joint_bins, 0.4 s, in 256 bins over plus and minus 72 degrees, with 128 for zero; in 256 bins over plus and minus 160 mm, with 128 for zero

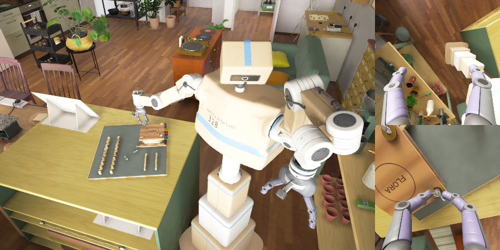R joints 15 44 81 36 41 -78 -45, 72 -748 95, 1 0 -100, 20 -98 0, 19, tips 0 -18 146, 0 17 147. L joints 157 2 127 76 84 73 -57, 339 423 615, 0 0 -100, 0 -100 0, 126, tips 0 75 146, 0 -74 147. Torso joints 747. Base. Camera 816 540 1241, -53 -57 -63, -73 68 -1

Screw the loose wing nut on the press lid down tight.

132 131 129 122 134 134 146 34 128 128 128 128 128 128 128 128 128 128 128 128 128 255 128 128 128 128 128 128 128 128 128 128
